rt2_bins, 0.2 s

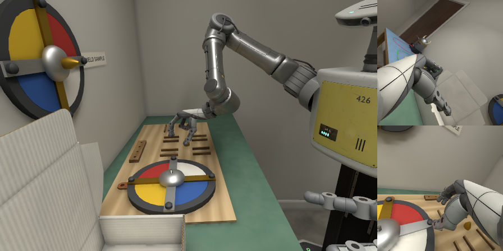R 580 -294 131, 44 -5 -90, 55 -77 32, 52, tips 13 15 134, 25 83 135, 7 84 135, -11 44 71. L 538 298 249, 81 -59 2, -58 -81 -9, 104, tips 9 10 133, 25 -112 135, 6 -113 135, -11 -113 131. Base. Camera 747 447 452, -26 -90 -34, -96 29 -4

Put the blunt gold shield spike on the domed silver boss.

0 111 96 128 121 144 135 141 129 129 129 128 129 129 128 129 129 128 128 128 128 127 128 128 128 128 0 128 128 128 128 128 128 128 128 128 128 128 128 128 128 128
